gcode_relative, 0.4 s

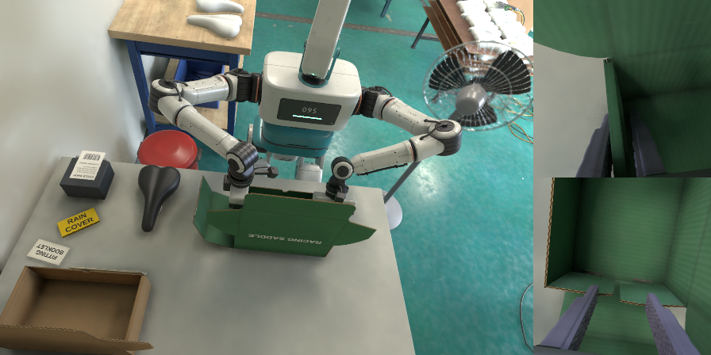R 464 -203 907, 1 1 -100, 100 -1 1, 62. L 509 89 825, 58 -3 -82, -2 -100 2, 20. Base. Camera 952 -205 1781, -58 8 -81, -3 99 12

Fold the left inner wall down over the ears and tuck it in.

T1 G91 G1 X0.0 Y0.0 Z0.0 A0.0 B0.0 C0.0 S62.6
T2 G91 G1 X-0.4 Y9.2 Z7.1 A7.7 B0.0 C-0.2 S42.8
